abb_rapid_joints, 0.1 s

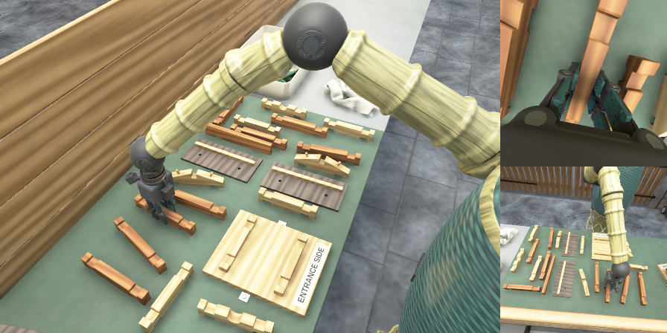R joints 120 -13 21 76 -17 -46 29, 839 99 26, 1 0 -100, 7 -100 0, 23. Torso joints 613. Base. Camera 231 499 880, 42 -57 -70, -81 -59 -1
MoveAbsJ [120.5,-13.0,20.7,75.5,-16.6,-45.6,29.0], vmax, fine, tool0;
g_MoveTo 23.4;
Set_torso [613.1];
Set_base [0.0,0.0,0.0];

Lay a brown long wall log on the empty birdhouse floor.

MoveAbsJ [121.6,-12.9,21.0,76.1,-16.4,-46.1,29.0], vmax, fine, tool0;
g_MoveTo 0.4;
Set_base [0.2,0.0,0.0];
